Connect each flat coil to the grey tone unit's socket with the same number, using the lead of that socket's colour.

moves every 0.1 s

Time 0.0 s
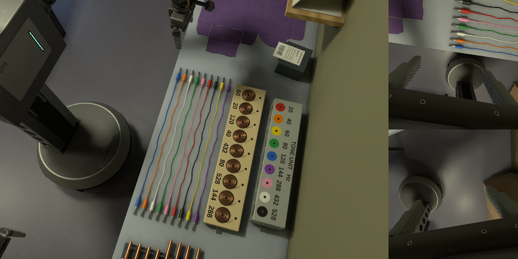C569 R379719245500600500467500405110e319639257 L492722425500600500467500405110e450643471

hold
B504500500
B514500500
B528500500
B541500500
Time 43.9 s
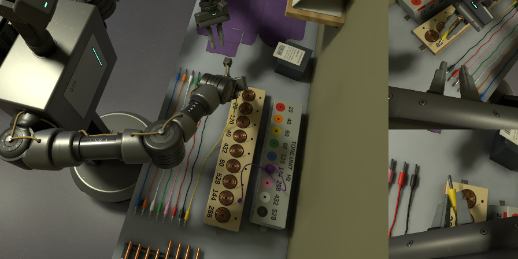C569 R542758394533581548590457510012e481689313 L522735421523574437406500466023e473687517

R519480477484485480500
R519481478484485481500
R519481477484485481500e495472499
R519482477484485482500
R518481477484484482500
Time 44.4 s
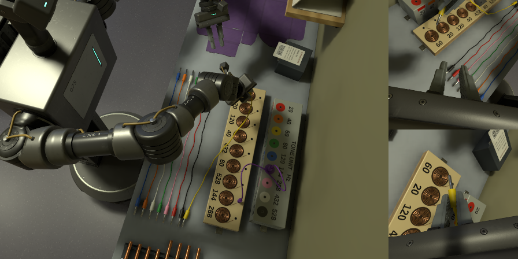C569 R551749383549579536564439546012e479675312 L522735421523574437406500466023e473687517

R519482477483484483500
R519483477482484484500
R519483477482484484500
R519483476482483485500
R519485476482483486500e497491495
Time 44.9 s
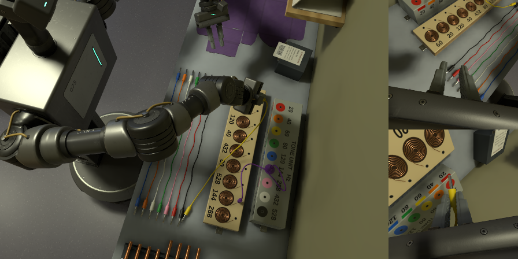C569 R561740371561574528530446579012e476666311 L522735421523574437406500466023e473687517

R519485477481483486500e499497491
R520486476481483487500e500499491
R520487476480483488500e500500492
R519489476479483489500e499500494
R518491476479483489500e500502494
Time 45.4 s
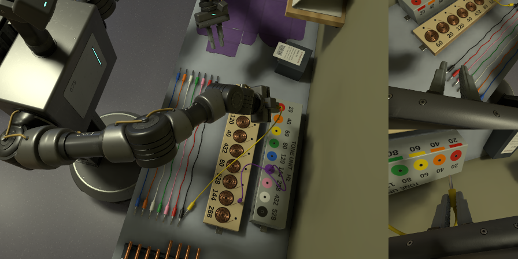C569 R571734359568570523494475597012e476665308 L522735421523574437406500466023e473687518

R518501477480483490500e503510492
R517515478481485491500e506520492
R513534485486490493500e509533492
R507547492492494496500e509539493
R502542498
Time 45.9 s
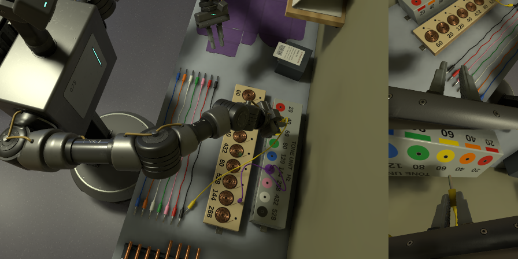C569 R577745352572567520474499597012e479677304 L522735421523574437406500466023e473687518

R500527499
R499512500
R499504500
hold
hold
R499502501
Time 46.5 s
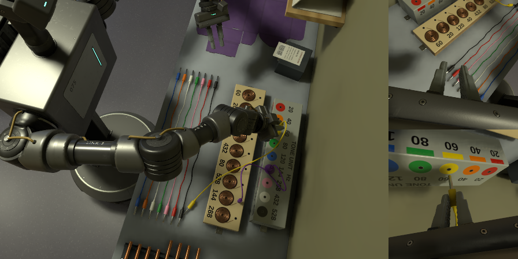C569 R577753351572567520474500597012e480682304 L522735421523574437406500466023e473687518

R499504501
R499507501
R500508500
R500511500
R500513500
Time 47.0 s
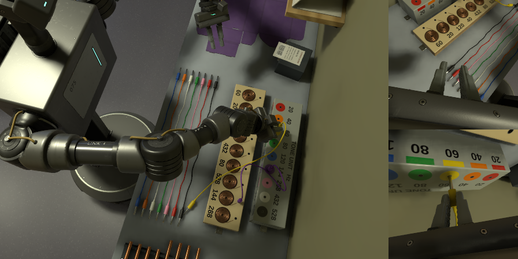C569 R577757352572567520474500597012e480685304 L522735421523574437406500466023e473687518

R499515500
R500514500500500501500
R500511500
hold
hold
hold
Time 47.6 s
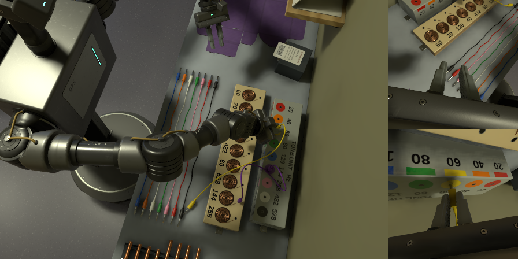C569 R577760352572567520474500597012e481688304 L522735421523574437406500466023e473687517

R500513500
R500520500
R500520500
hold
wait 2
R500514500
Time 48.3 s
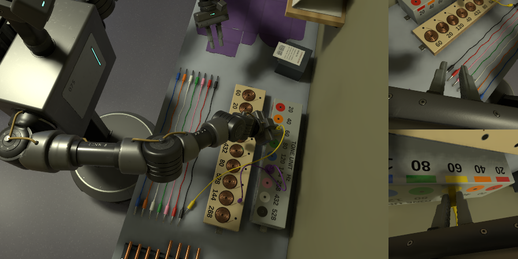C569 R577763352573565520474500597012e481690304 L522735421523574437406500466023e473687518

R500516500
hold
R500515500499500504500
R500507500
R500500500499500503500
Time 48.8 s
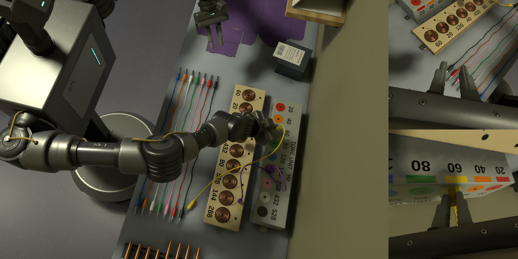C569 R577763352573566520474500597012e481690304 L522735421523574437406500466023e473687518

R499498500
hold
hold
hold
hold
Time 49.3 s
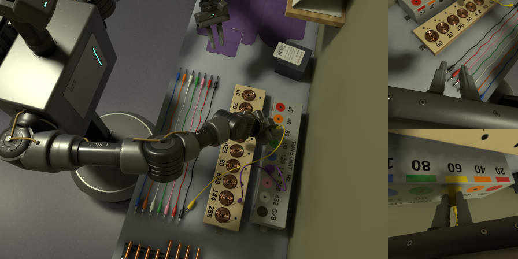C569 R577763352572567519474500597012e481690305 L522735421523574437406500466023e473687518

R500499500500500500510
hold
R499500500
R497500500
R490489497
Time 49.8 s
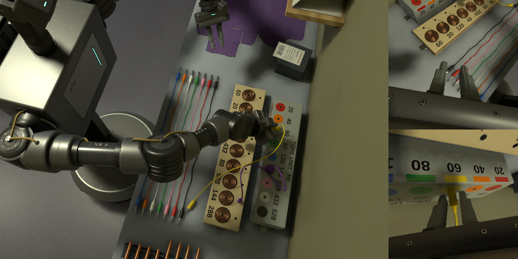C569 R576762352572567519474500597022e481689304 L522735421523574437406500466023e473687518

R483473494
R479457493
R477448493501501501500
R474447487506506504500
R470452480511512507500
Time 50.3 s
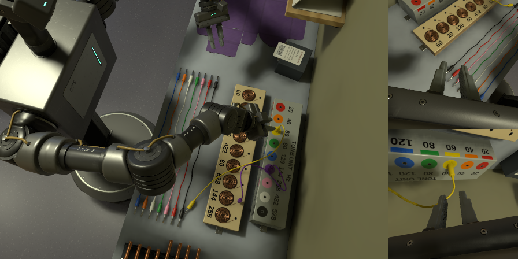C569 R565740347571568519479495598022e476672293 L522735421523574437406500466023e473687518

R468465474516517509500
R468478473518519510500
R469487473519521510500
R471490474519521510500
R470493474519521511500e483494470
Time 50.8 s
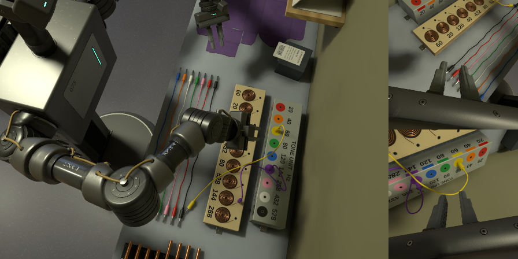C569 R551731335567572518511467594022e467664276 L522735421523574437406500466023e473687518

R470494474519521511500
R470495473519521511500
R470495474519521511500
R470497474519521511500
R471498475518521510500
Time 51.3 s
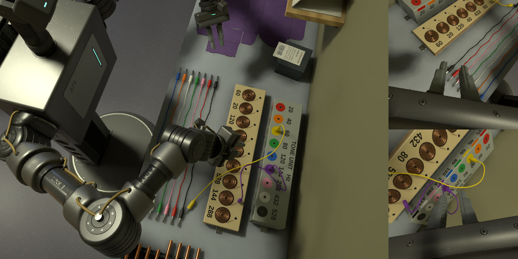C569 R534728321559578520553444564022e458664260 L522735421523574437406500466023e473687517

R471499475518520510500
R471499475519520510500
R471500475519521511500e474505470
R471501476519521511500e473505472
R471501476518520510500
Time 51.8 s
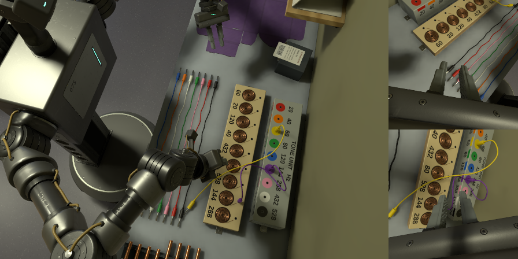C569 R520728309554580525578441520022e445667245 L522735421523574437406500466023e473687518

R471502476518520510500
R471503476518520510500
R471504476519520510500
R471504476519521510500
R473504477518519510500
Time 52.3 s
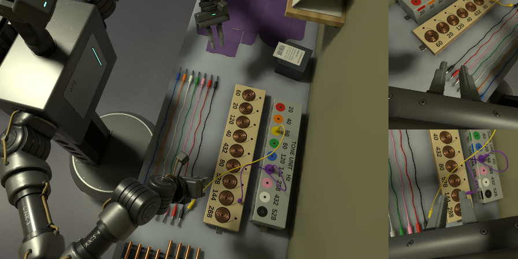C569 R505729297551580533586456473022e428674232 L522735421523574437406500466023e473687518

R483503485511512506500
R493501494504505503500
hold
R501500502
hold
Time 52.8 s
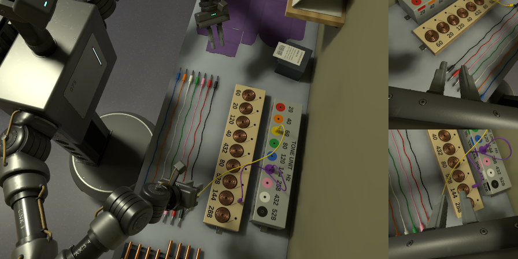C569 R502730295550580534585462464022e423676228 L522735421523574437406500466023e473687518

R493502494504504502500 L497502485501503500504
R482505484511512505500 L493507460502507500500
R474507476517518508500 L490512439503511500500
R470509472519520510500e452515483 L489514430504512500500
R470508472519520510500e451515486 L489514430504512500500e550490442
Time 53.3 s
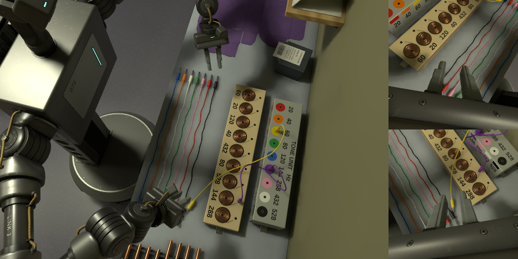C569 R492733285550577540576482438022e409681223 L518740397514577438402501480027e489684503

R470507475519520510500 L489513432503512500500e546492437
R476505481515516508500 L489513434503512500500e540493436
R487503490507509504500 L489513433503512499500
L490513433503513499500
R501500500500500500500 L490514432503513500500
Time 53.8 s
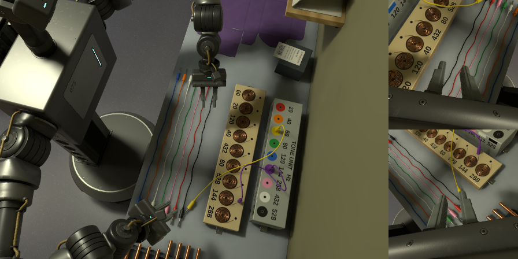C569 R484734279552574543564500423022e394687220 L513746363501581441400502502027e509681470

L490513433503512500500e518501426
L489513433503512500500e512501427
L489512433503512499500e506503426
L489513434503512499500e500505426
L490513434503512500500e493503424
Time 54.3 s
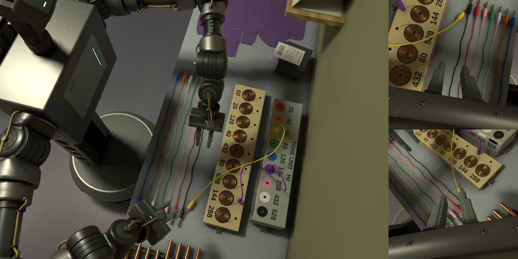C569 R484734279551574543564500423022e394687220 L508752333490583446402502521027e514683432

L491514434503512500500e486504422
L490515434503512499500e480506423
L489518435503511499500e473509423
L488523438502509499500e467514426
L486531442501507500500
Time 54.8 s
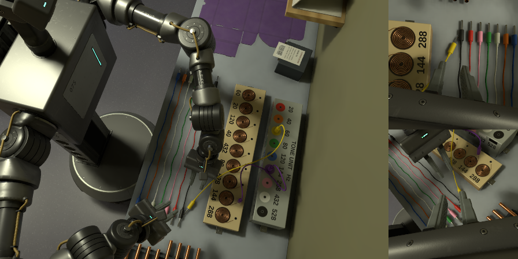C569 R484734279551574543564500423022e394687220 L501763297479586454409500542027e503687393

L488528456501504500500
L495515478
L501503495
L502500502499500499500
hold
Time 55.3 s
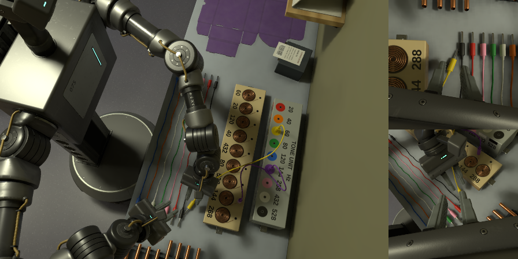C569 R484734279551574543564500423022e394687220 L499769289478587455410500544027e493693379

hold
hold
hold
L498516497497502502500
L496530494494503504500
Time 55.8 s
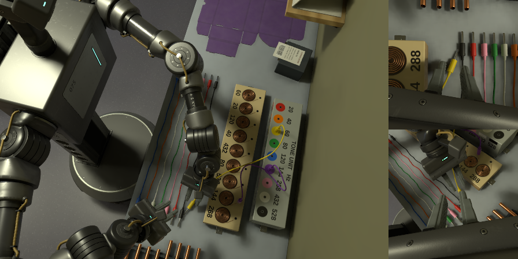C569 R484734279551574543564500423022e394687220 L498773288476585453411500546027e493695379

L496530494494503504500
L499519496496502502500
L499512498
L499511500
L499511501
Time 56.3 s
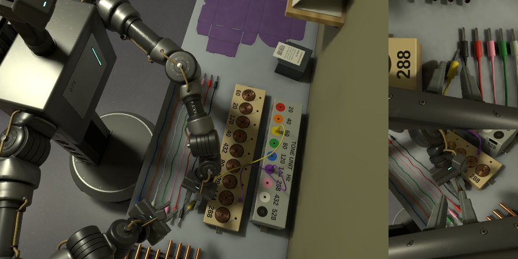C569 R484734279551574543564500423022e394687220 L497782286472582450412499548027e492704378

L500511500
L501507500
L500503500
hold
L500501500500500500500
hold
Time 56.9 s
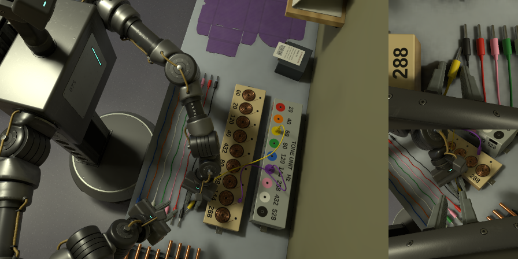C569 R484734279551574543564500423022e394687220 L497784286472582450412500548026e492706378

L500501500500500500473
hold
hold
hold
hold
hold
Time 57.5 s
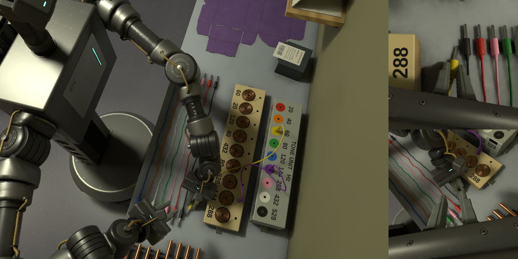C569 R484734279551574543564500423022e394687220 L497784286473582450412500548013e492706378

L500491501
L502474503501501499500
L508459513502504495500
L516455527504508490500
L525459541506511486500e515448524
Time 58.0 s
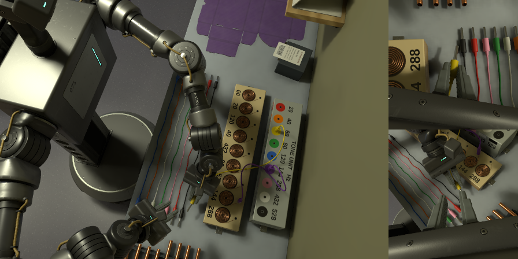C569 R484734279551574543564500423022e394687220 L499773289475584452414503551013e496695383

L532465551509515482500e511444526
L536470558510516479500e507445526
L538472560511517478500
L539473560510517477500
L539474560510518477500
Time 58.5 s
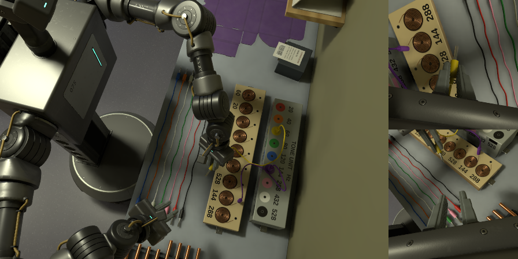C569 R484734279551574543564500423022e394687220 L518755318498596471437521574013e500669397

L539476560511518478500
L539476559511517478500e493459527
L539478558510517478500e494465529
L539478558510517477500e499474535
L539480558510517477500e502482539
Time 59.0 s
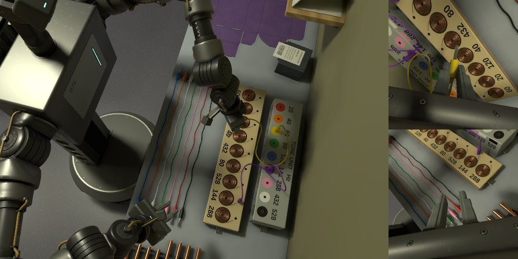C569 R484734279551574543564500423022e394687220 L538744348529594483472525593013e499651413

L539480558510517477500e505489544
L539482557510517478500e510500551
L539482557510517478500e512508557
L538488556510517478500e512515560
L538496555510516477500e510521561
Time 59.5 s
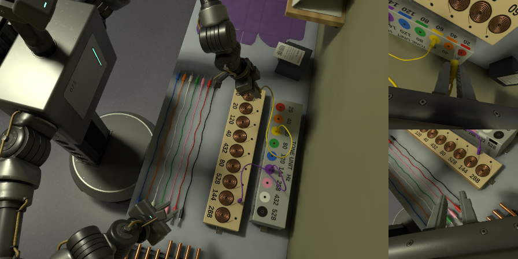C569 R484734279551574543564500423022e394687220 L557735376558580485509512599013e503651439

L532512546508514481500e512534555
L522533533506510487500e513541539
L512549517503505493500e514544520
L505556506501502496500e515550509
L501550501e512544504
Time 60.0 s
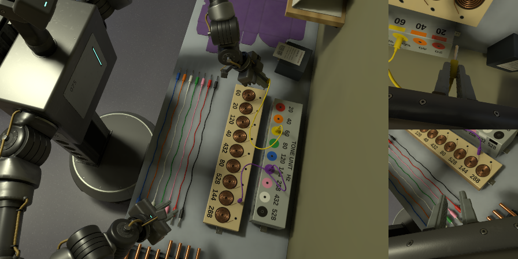C569 R484734279551574543564500423022e394687220 L567749390571568482525500597013e510671456

L499537501e507530502
L499520500e503515500
L499508500
hold
hold
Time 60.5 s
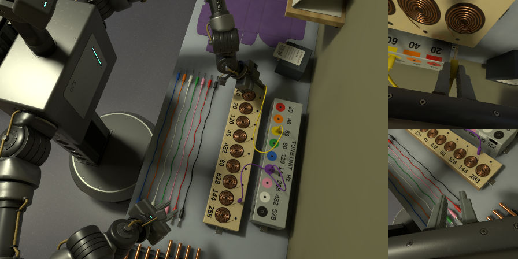C569 R484734279551574543564500423022e394687220 L567762391571567481525500597013e512679456

hold
hold
hold
hold
L500502499
L499504499
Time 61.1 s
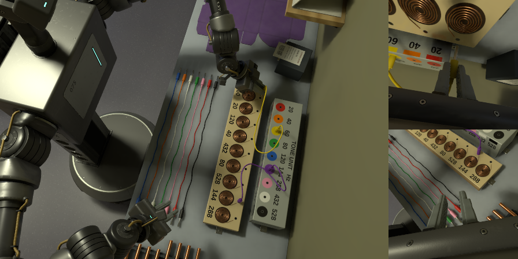C569 R484734279551574543564500423022e394687220 L567762390571567481525500597013e512679456

L499507499500500501500
L500509500
L500511500
L500513500
L500509500
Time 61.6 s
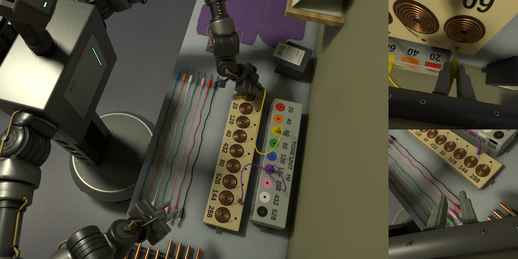C569 R484734279551574543564500423022e394687220 L567767390571568482525500597013e513683455

hold
hold
hold
L499508500
L499515500
L500514500
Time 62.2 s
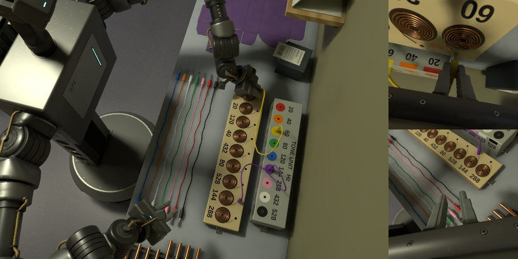C569 R484734279551574543564500423022e394687220 L567770390571568482525500597013e513685455

L500508500
hold
hold
hold
L500511500e501511502
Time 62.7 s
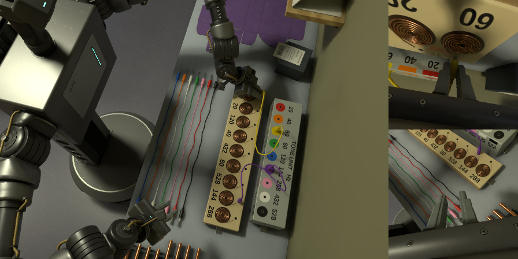C569 R484734279551574543564500423022e394687220 L567771390572567482525500597013e513686455

L500516500e501518504
L500515500e501517504
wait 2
R502501500
hold
L500507500
